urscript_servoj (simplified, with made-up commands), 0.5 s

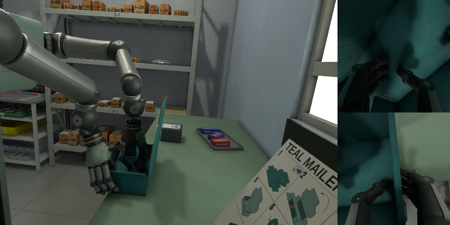R joints 90 27 -118 110 -62 -31 -101, 523 -125 822, 38 -3 -93, 0 -100 3, 23, tips 0 -22 145, 23 19 147, 0 19 146, -23 19 146. L joints 92 6 -118 78 -62 6 -162, 555 27 818, 2 0 -100, -82 -57 -2, 15, tips 0 15 142, 23 -18 145, 0 -18 145, -23 -18 144. Torso joints 742. Base. Camera 737 -710 1218, -8 97 -23, 99 9 7
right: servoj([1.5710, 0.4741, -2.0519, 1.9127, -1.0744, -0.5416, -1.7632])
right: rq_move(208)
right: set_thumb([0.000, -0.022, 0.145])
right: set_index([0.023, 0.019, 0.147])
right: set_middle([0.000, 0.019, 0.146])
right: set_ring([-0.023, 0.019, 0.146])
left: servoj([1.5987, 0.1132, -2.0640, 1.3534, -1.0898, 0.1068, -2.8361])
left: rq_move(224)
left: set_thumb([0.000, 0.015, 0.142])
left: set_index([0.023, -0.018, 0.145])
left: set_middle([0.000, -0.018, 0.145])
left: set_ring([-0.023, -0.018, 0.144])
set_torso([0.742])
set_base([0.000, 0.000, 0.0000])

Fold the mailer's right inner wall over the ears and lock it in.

right: servoj([1.5771, 0.5048, -2.0585, 1.9234, -1.0643, -0.5391, -1.7892])
right: rq_move(243)
right: set_thumb([0.000, -0.013, 0.145])
right: set_index([0.023, 0.009, 0.147])
right: set_middle([0.000, 0.010, 0.146])
right: set_ring([-0.023, 0.012, 0.146])
left: servoj([1.5816, 0.1121, -2.0703, 1.3496, -1.0752, 0.1005, -2.8379])
left: rq_move(207)
left: set_thumb([0.000, 0.021, 0.144])
left: set_index([0.023, -0.021, 0.146])
left: set_middle([0.000, -0.021, 0.146])
left: set_ring([-0.023, -0.021, 0.146])
set_base([0.000, 0.000, 0.0001])
